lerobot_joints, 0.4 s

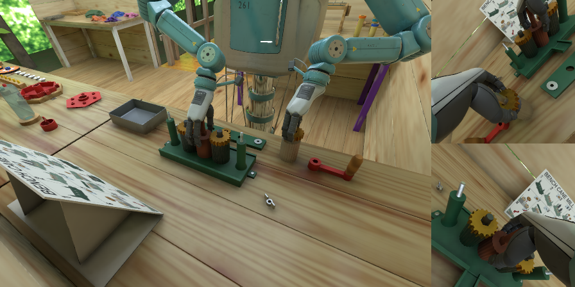R joints 80 8 -113 84 37 -64 100, 505 3 93, 0 0 -100, 100 0 0, 54, tips 15 11 125, 21 80 125, 4 79 126. L joints 9 50 -35 128 16 -69 47, 381 233 103, 0 0 -100, -99 11 0, 47, tips 15 -14 125, 21 -76 125, 4 -76 126. Torso joints 396. Base. Camera 905 312 484, -64 -42 -64, -51 86 -7
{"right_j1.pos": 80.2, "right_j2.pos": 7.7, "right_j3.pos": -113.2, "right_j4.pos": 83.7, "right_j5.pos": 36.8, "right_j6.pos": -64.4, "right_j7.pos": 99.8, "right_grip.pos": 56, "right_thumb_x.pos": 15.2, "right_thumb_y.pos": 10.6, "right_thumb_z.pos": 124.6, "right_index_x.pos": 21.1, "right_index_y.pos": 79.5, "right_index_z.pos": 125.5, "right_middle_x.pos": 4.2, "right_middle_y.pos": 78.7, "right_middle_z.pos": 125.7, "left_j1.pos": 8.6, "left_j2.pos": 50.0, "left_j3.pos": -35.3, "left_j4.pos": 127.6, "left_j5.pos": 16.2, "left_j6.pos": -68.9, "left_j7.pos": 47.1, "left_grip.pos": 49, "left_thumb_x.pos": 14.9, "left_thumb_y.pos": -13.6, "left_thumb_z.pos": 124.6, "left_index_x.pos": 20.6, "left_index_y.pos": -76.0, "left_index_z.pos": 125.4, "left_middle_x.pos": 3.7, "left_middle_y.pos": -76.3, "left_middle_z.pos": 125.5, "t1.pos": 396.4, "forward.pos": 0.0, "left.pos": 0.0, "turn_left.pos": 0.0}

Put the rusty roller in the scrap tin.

{"right_j1.pos": 80.3, "right_j2.pos": 7.8, "right_j3.pos": -113.2, "right_j4.pos": 83.8, "right_j5.pos": 36.8, "right_j6.pos": -64.4, "right_j7.pos": 99.8, "right_grip.pos": 40, "right_thumb_x.pos": 15.7, "right_thumb_y.pos": 25.7, "right_thumb_z.pos": 123.2, "right_index_x.pos": 21.2, "right_index_y.pos": 71.2, "right_index_z.pos": 124.5, "right_middle_x.pos": 4.1, "right_middle_y.pos": 70.5, "right_middle_z.pos": 124.1, "left_j1.pos": 7.7, "left_j2.pos": 49.1, "left_j3.pos": -35.9, "left_j4.pos": 125.5, "left_j5.pos": 14.6, "left_j6.pos": -66.8, "left_j7.pos": 47.0, "left_grip.pos": 34, "left_thumb_x.pos": 17.5, "left_thumb_y.pos": -51.4, "left_thumb_z.pos": 113.8, "left_index_x.pos": 20.6, "left_index_y.pos": -51.9, "left_index_z.pos": 118.4, "left_middle_x.pos": 4.1, "left_middle_y.pos": -61.7, "left_middle_z.pos": 121.4, "t1.pos": 396.5, "forward.pos": 0.0, "left.pos": 0.1, "turn_left.pos": 0.0}
